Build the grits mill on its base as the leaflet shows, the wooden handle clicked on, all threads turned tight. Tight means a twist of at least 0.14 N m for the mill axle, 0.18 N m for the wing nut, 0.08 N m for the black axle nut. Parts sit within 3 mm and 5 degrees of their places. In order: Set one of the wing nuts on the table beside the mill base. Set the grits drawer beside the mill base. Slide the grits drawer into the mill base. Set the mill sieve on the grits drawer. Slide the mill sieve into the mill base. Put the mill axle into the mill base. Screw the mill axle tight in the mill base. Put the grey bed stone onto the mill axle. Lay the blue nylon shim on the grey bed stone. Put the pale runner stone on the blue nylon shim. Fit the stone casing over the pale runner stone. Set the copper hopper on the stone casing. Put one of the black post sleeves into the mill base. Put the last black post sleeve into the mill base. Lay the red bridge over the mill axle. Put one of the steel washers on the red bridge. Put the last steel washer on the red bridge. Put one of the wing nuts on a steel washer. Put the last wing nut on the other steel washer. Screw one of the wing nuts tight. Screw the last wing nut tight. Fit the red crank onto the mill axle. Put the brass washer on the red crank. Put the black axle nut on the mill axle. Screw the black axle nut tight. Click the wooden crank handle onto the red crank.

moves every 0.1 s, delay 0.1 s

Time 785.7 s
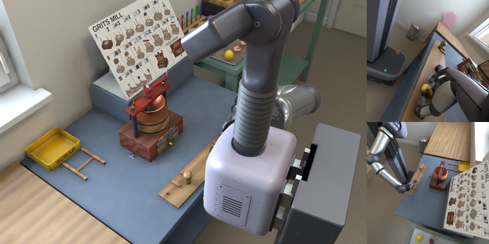C543 R542755495509599489422500437023t513514590i513563591m505536563r492534555e587675462

Ri500495500
Rt500502501i500496501
Ri500496501
Rt500503500i500496500
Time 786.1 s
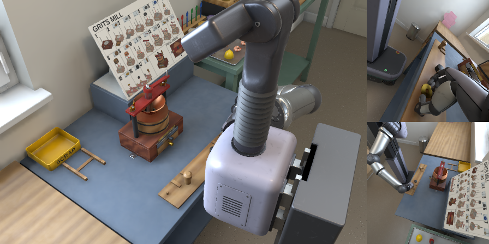C543 R542756495509599489422500437017t514518590i514558591m505536563r492534555e587675462

Rt500504500i500495500
Rt501504500i501495500
Rt500502499i500498499m500500499
Rt500504499i501496498m500500498r500500498
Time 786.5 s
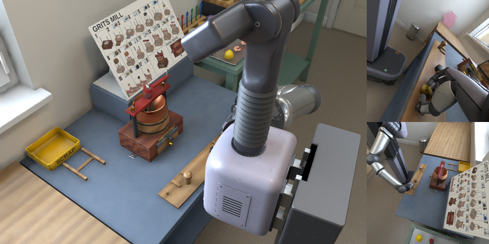C543 R542755495509599489422500437015t514519591i514556592m505536563r492534555e587675463

Rt500506498i501493497m500500497
Ri501493497m500500497r500500497
Rt500506498i501492497m500500497
R500500499m500500497r500500498
R500496499
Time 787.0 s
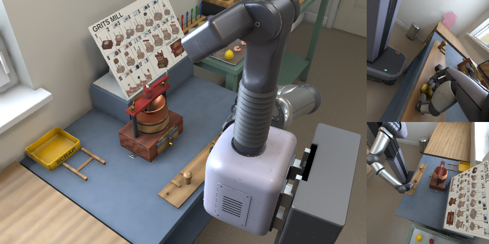C543 R542755495509599489422500437015t514520591i514557592m505537559r492534553e587675463

R500492499m500500497r500500498
R499487499
R499484499
Rt500506497m500500498r500500498
